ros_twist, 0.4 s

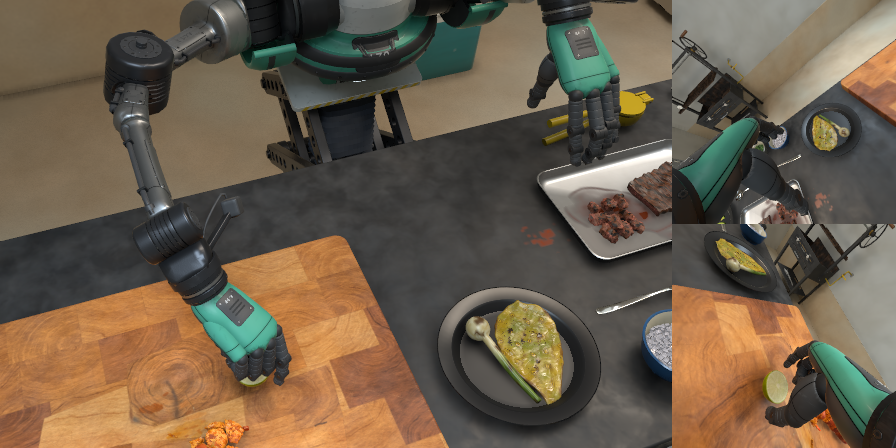R 685 -395 76, 5 -7 -100, 77 64 -1, 44, tips 15 7 124, 15 88 126, 6 44 74, -10 40 66, -21 39 59. L 607 55 287, 0 0 -100, -100 0 0, 96, tips 15 12 123, 21 -106 124, 4 -106 125, -13 -107 122, -28 -104 102. Camera 1216 -484 935, -63 24 -74, 34 94 1

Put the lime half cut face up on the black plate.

right_twist: {linear: {x: -0.001, y: -0.001, z: -0.031}, angular: {x: 0.00, y: 0.00, z: 0.00}}
right_gripper: {position: 0.046}
right_thumb: {thumb_x: 0.000, thumb_y: -0.005, thumb_z: 0.000}
right_index: {index_x: 0.000, index_y: -0.001, index_z: -0.002}
right_middle: {middle_x: 0.000, middle_y: 0.000, middle_z: 0.000}
right_ring: {ring_x: 0.000, ring_y: 0.000, ring_z: 0.000}
right_little: {little_x: 0.000, little_y: 0.000, little_z: 0.000}
left_twist: {linear: {x: 0.000, y: 0.000, z: 0.000}, angular: {x: 0.00, y: 0.00, z: 0.00}}
left_gripper: {position: 0.096}
left_thumb: {thumb_x: 0.000, thumb_y: 0.000, thumb_z: 0.000}
left_index: {index_x: 0.000, index_y: 0.000, index_z: 0.000}
left_middle: {middle_x: 0.000, middle_y: 0.000, middle_z: 0.000}
left_ring: {ring_x: 0.000, ring_y: 0.000, ring_z: 0.000}
left_little: {little_x: 0.000, little_y: 0.000, little_z: 0.000}
